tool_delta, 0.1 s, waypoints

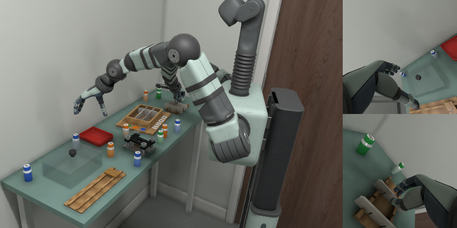R 97 775 1714, 7 99 12, 50 -14 86, 14, tips 13 26 104, 20 53 106, 5 53 106, -8 34 55. L -246 554 1079, 0 100 0, 99 0 -15, 81, tips 13 10 103, 18 -89 104, 3 -89 105, -11 -90 102. Base. Camera 825, 3 45 89, 100 -8 0

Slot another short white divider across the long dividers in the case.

R499499508500500500501t500499500i500500499m500501500r500500500 L500499500500500500500 B500500500
